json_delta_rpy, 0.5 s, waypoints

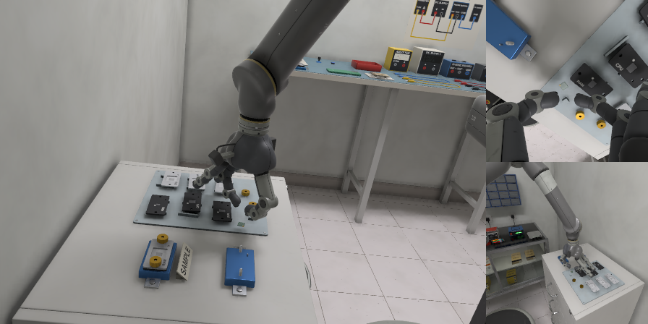R 583 36 35, 0 0 -100, 76 -65 0, 23, tips 0 -25 158, 30 123 158, 0 22 160, -30 123 158. Camera 529 762 463, 8 -91 -40, -98 -14 12

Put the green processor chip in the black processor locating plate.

{"arm": {"position": {"x": -2.1, "y": 10.6, "z": -17.3}, "rotation": {"roll": 0.0, "pitch": 0.2, "yaw": -48.0}, "thumb": {"thumb_x": 0.0, "thumb_y": -0.3, "thumb_z": -0.4}, "index": {"index_x": 0.0, "index_y": 1.7, "index_z": -1.9}, "middle": {"middle_x": 0.0, "middle_y": 0.3, "middle_z": 0.1}, "ring": {"ring_x": 0.0, "ring_y": 1.7, "ring_z": -1.9}}}
